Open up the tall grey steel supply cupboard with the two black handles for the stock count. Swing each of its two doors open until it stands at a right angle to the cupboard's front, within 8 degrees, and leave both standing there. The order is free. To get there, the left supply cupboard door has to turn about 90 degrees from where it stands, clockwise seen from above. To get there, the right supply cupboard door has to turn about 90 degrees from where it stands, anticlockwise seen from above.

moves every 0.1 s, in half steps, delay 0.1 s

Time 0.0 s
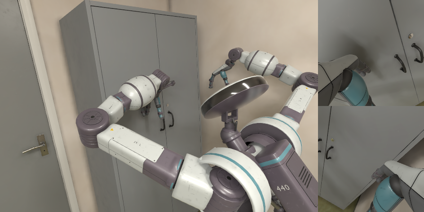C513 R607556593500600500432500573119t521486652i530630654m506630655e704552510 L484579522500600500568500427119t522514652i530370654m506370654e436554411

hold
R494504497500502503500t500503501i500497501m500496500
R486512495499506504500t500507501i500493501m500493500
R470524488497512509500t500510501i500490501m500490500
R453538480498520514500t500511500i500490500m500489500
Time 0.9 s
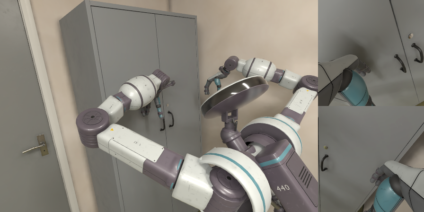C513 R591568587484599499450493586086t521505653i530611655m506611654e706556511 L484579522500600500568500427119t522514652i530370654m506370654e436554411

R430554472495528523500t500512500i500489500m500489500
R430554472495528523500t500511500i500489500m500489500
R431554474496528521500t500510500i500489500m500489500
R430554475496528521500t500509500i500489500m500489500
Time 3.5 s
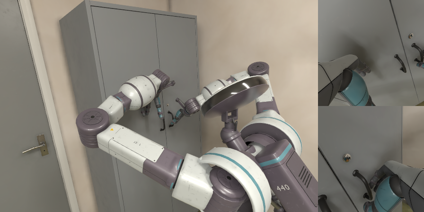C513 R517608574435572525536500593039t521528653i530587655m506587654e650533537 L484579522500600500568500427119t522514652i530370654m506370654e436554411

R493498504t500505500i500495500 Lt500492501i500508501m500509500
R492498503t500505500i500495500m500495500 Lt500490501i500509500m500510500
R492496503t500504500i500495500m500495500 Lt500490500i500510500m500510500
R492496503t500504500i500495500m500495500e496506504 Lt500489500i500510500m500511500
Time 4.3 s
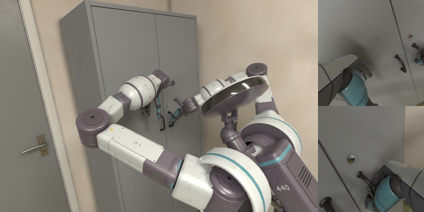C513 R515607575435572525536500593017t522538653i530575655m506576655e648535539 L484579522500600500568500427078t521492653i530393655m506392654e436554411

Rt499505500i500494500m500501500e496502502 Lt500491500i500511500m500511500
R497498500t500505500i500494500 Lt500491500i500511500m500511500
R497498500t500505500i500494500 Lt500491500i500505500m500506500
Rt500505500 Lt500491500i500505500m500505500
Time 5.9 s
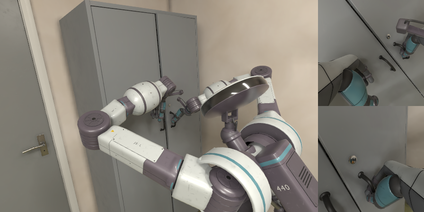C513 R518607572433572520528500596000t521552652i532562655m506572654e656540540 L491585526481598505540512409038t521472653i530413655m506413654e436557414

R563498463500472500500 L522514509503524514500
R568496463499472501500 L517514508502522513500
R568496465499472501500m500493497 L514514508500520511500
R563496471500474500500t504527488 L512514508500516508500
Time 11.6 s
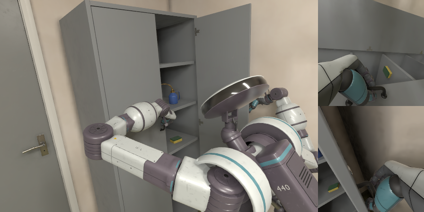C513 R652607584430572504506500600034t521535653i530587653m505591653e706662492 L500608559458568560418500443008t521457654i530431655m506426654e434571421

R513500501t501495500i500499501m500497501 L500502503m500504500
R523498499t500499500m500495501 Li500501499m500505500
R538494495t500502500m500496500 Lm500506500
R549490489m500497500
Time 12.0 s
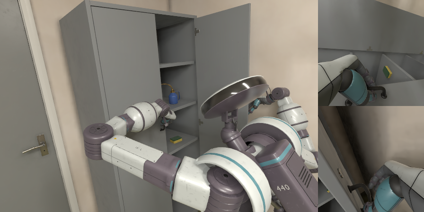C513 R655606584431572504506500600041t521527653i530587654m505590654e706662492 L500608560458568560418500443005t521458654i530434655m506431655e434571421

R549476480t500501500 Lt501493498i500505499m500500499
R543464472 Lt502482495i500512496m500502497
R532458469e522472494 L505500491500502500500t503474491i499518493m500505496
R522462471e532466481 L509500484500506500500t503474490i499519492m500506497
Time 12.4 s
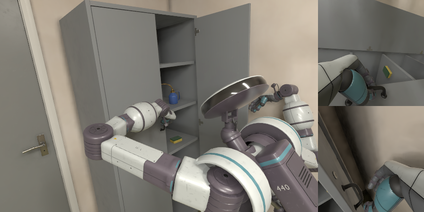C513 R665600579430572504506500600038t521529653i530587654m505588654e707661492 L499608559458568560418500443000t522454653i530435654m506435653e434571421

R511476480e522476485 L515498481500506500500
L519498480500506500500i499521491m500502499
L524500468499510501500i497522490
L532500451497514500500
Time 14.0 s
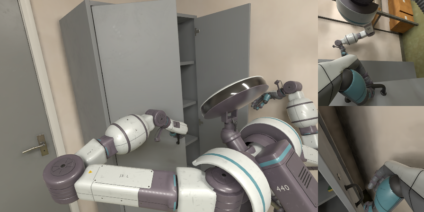C513 R667596575430572504506500600038t521529653i530587654m505588654e711656489 L519608496502570572400500502000t518449651i525438654m506440651e421583378

L481500394496528502500e499536411
L476500395496528499500e503540407
L469500396496528499500e508534404
L463500399496526502500
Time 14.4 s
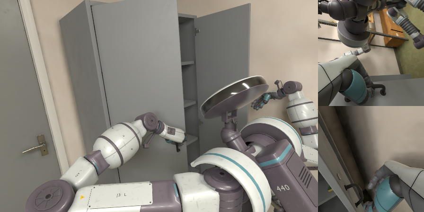C513 R667597576430572504506500600038t521529653i530587654m505588654e711656489 L515608473516571569403500523000t519450651i525438654m507440651e421592358

L457500402496526502500
L450500404496526502500e523518412
L445500407496526502500e526510411
L441500411496524502500e529504420
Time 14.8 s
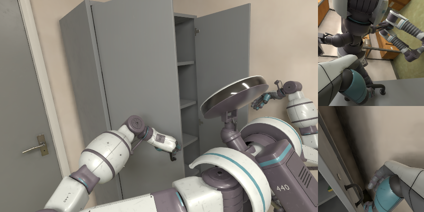C513 R667597576431572504506500600038t521529653i530587654m505588654e711656489 L506608452529572564409500541000t519449651i525437654m507440651e425597337

L440500421496524502500e526500431
L440500430497522503500
L446500441497518503500
L452500452497514503500
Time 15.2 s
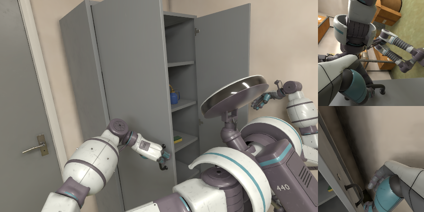C513 R667596576431572504506500600038t521529653i530587654m505588654e711656489 L492608434539572557418500557000t519450651i526438654m507440651e432598318

L461500463496512502500
L469498471497510503500
L480500481
L487500488499502501500
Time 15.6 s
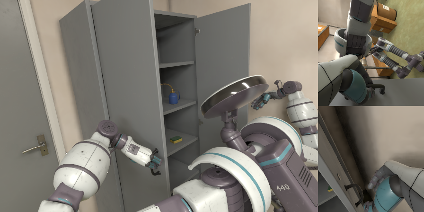C513 R667596576431572504506500600038t521529653i530587654m505588654e711656489 L486608428543573553422500563000t519450651i526438654m507440651e433598315

hold
L498500496
hold
hold
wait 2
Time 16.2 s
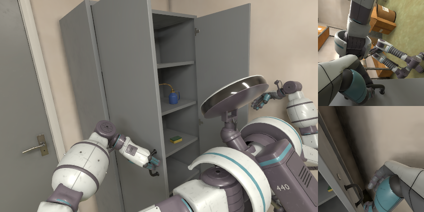C513 R667597576431572504506500600038t521529653i530587654m505588654e711656489 L484608427543573553422500563000t519450651i526438654m507440651e434598314

L498498496t503488496i502510496m500501499
L497498494t500501500i500501500m500501500
L497500492500500500500i500499500m500499500
hold
L496500496t500500499i499499499m500498500
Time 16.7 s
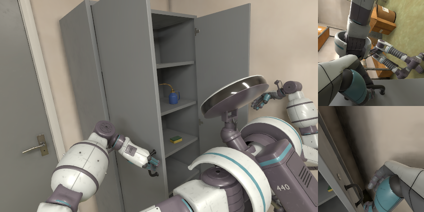C513 R667596576431572504506500600038t521529653i530587654m505588654e711656489 L484608426543573552423500563000t519453652i526437655m506439651e434598313

L496500496t500499499i499494501m500498500
Lt501503500i499494500m500494501
L497500497t502509501i500483500m500489502
L497500497t503515501i502482499m500480503
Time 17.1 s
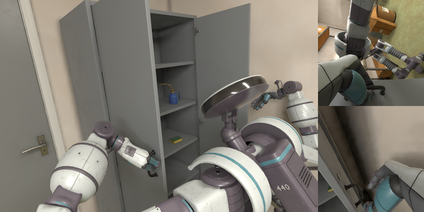C513 R667596576431572504506500600038t521529653i530587654m505588654e711656489 L483608425543573553422500563000t519455652i525435655m506435651e435598312

L496498496t502515501i502483500m499483502
L496498496t501512500i503488500m499484501
L494500495t500506501m500492501
L491502489t500502500i502497500
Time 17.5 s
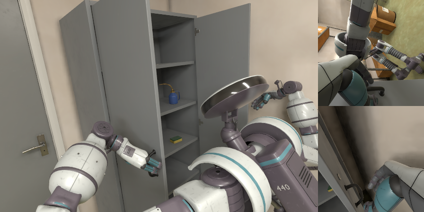C513 R667596576431572504506500600038t521529653i530587654m505588654e711656489 L482608424543573553422500563037t521472653i528414654m506414654e435598311

L487500482t500499500
L475500471
L463500460m500501500
L450500453
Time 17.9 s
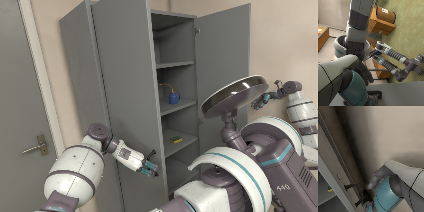C513 R667597576431572504506500600038t521529653i530587654m505588654e711656489 L478608419543573553422500563039t521472653i529413654m506412655e438598307

L442500454
L445500459
L454500467
L473500482
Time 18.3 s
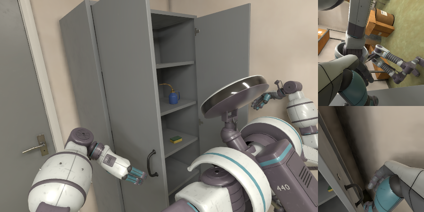C513 R667596575431572504506500600038t521529653i530587654m505588654e711656489 L467608410543573553422500563038t521472653i529413654m506413655e444597299

hold
hold
hold
hold
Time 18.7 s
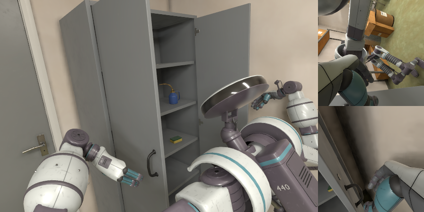C513 R667596576431572504506500600038t521529653i530587654m505588654e711656489 L464608408543573553422500563038t521472653i529413654m506413655e445596297

hold
L499502501
L496504504
hold
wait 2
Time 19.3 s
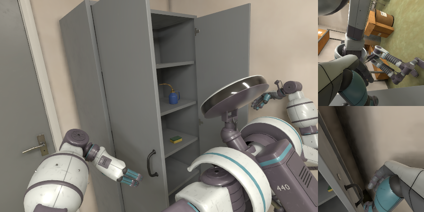C513 R667596576431572504506500600038t521529653i530587654m505588654e711656489 L464608409543573553422500563038t521472653i529413654m506413655e444597298

hold
hold
hold
hold
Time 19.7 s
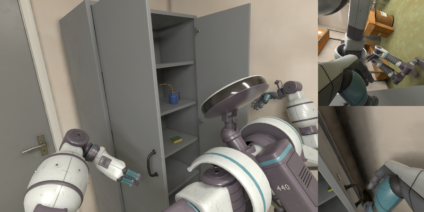C513 R667596576431572504506500600038t521529653i530587654m505588654e711656489 L464608409543573553422500563038t521472653i529413654m506413655e444597298

hold
hold
hold
hold
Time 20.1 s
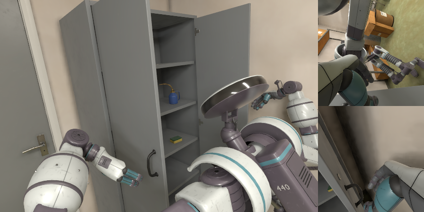C513 R667596576431572504506500600038t521529653i530587654m505588654e711656489 L464608409543573553422500563038t521472653i529413654m506413655e444597298

done
